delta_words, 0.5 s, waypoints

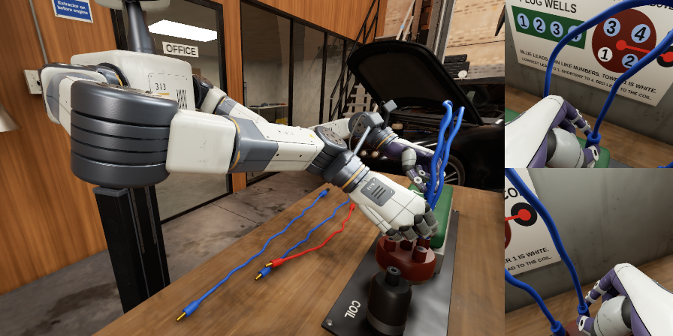R 292 232 361, 68 71 16, 24 0 -97, 4, tips 15 32 124, 17 57 126, 6 46 62, -10 43 56, -22 42 50. L 399 216 504, -8 71 -70, -99 0 10, 1, tips 15 -35 123, 16 -59 124, 7 -45 63, -10 -43 56, -22 -42 51. Base. Camera 1202, -1 30 95, 100 3 0

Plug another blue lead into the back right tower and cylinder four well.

R left 1 up 1 away 1 close 4t502515495i502484494m500500501r500500500l500500500 L up 1 close 1t504476490i504523489m500500500r500500500l501501501
